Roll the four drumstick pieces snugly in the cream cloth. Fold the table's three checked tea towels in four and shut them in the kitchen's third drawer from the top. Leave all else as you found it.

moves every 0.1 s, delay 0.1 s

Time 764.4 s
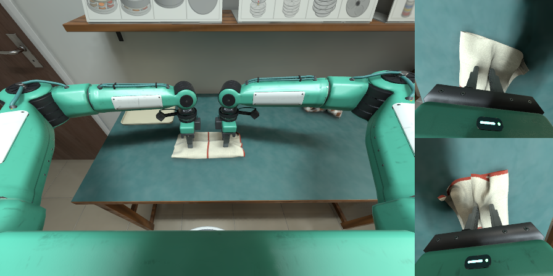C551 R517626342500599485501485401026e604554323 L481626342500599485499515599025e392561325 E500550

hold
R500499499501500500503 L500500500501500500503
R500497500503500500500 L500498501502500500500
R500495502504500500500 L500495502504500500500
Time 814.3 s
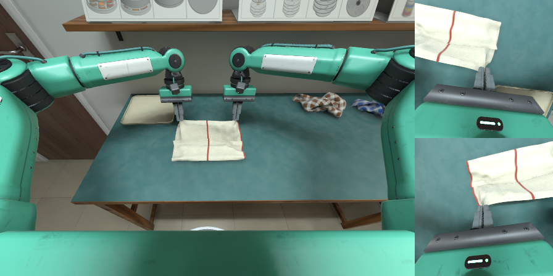C551 R527607359500596474400500500002e604541321 L471607358501597474400501500003e391547324 E500550

R503497496503500499500 L497497496502500502500
R502494493505500499500 L497494493505500502500
R502491491506499499500 L498491492506500502500
R502491492506499499500e505490495 L497491492506500501500
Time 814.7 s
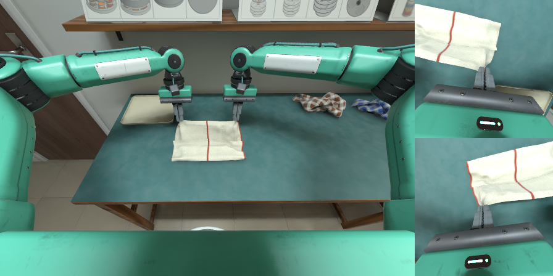C551 R526605357499598479400499500002e606539319 L471605356501598479400501500003e389546322 E500550

R502492492505500499500 L497492492506500501500
R502492491505500499500 L497492492505500501500
R502492491505499499500 L498492492505500502500
R503492492504499499500 L498492492505500502500
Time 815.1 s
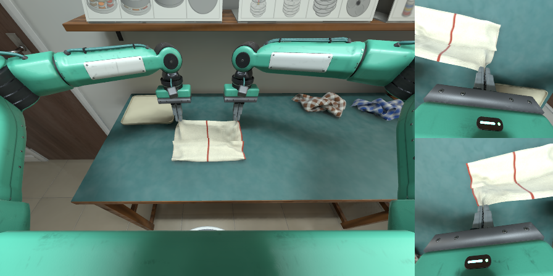C551 R526602354499599487400499500002e609535317 L471602353501599487400501500003e386543320 E500550

R503495494502500498500
hold
L497499499
hold
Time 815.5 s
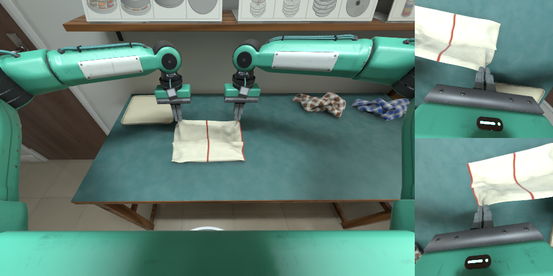C551 R526601353500599489400500500002e609534316 L471601352501599489400501500003e385542320 E500550

L498499499
hold
hold
R503497499 L497497499
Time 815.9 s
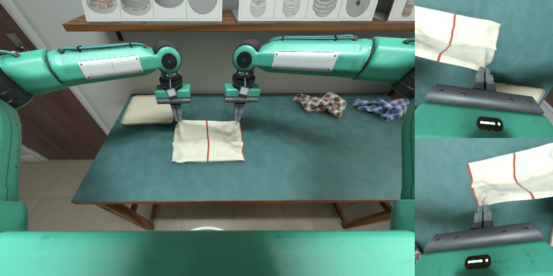C551 R526601353500599489400500500002e609534316 L471601352501599490400501500003e385542320 E500550

R502494500 L497494499e502494500
R502492500 L498492500
R502492499 L498492500
R502493499 L498492500
